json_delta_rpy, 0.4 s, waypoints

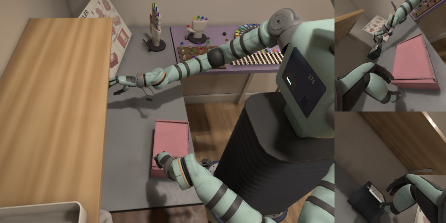R 708 -235 105, 73 -1 -68, 68 -1 73, 28, tips 12 19 105, 18 60 106, 3 60 105. L 518 142 114, -5 -2 -100, -54 84 1, 31, tips 13 -18 104, 18 -61 106, 4 -61 105. Base. Camera 591 481 837, -11 -62 -77, -99 11 5

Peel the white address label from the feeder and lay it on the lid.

{"right": {"position": {"x": 31.3, "y": 1.3, "z": -29.0}, "rotation": {"roll": -0.2, "pitch": -8.5, "yaw": 0.1}, "thumb": {"thumb_x": 0.2, "thumb_y": -0.1, "thumb_z": 0.0}, "index": {"index_x": 0.0, "index_y": 0.1, "index_z": 0.0}, "middle": {"middle_x": 0.1, "middle_y": -0.5, "middle_z": 0.0}}, "left": {"position": {"x": 0.3, "y": 0.4, "z": -0.3}, "grip": 0.39, "thumb": {"thumb_x": -0.5, "thumb_y": 0.2, "thumb_z": 0.3}, "index": {"index_x": 0.0, "index_y": -0.2, "index_z": 0.0}, "middle": {"middle_x": 0.0, "middle_y": 0.2, "middle_z": -0.1}}, "base": {"forward": 0.1, "left": 0.0, "turn_left": 0.0}}
